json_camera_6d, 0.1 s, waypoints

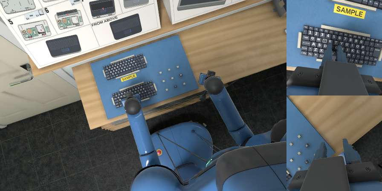R 330 -98 1259, 10 -26 96, 98 20 -5, 45. L -72 9 1320, -11 -21 97, 94 -33 4, 14. Base. Camera 1342, -2 -17 -98
{"right": {"position": [0.330, -0.098, 1.259], "rotation": [0.180, -0.946, -0.271, 0.978, 0.201, -0.051], "gripper": 0.045}, "left": {"position": [-0.072, 0.009, 1.320], "rotation": [-0.311, -0.922, -0.233, 0.944, -0.328, 0.036], "gripper": 0.014}, "base": [0.000, 0.000, 0.000]}

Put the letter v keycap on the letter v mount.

{"right": {"position": [0.330, -0.098, 1.259], "rotation": [0.167, -0.947, -0.274, 0.981, 0.187, -0.049], "gripper": 0.045}, "left": {"position": [-0.072, 0.009, 1.323], "rotation": [-0.309, -0.923, -0.229, 0.944, -0.326, 0.042], "gripper": 0.000}, "base": [0.000, 0.000, 0.000]}
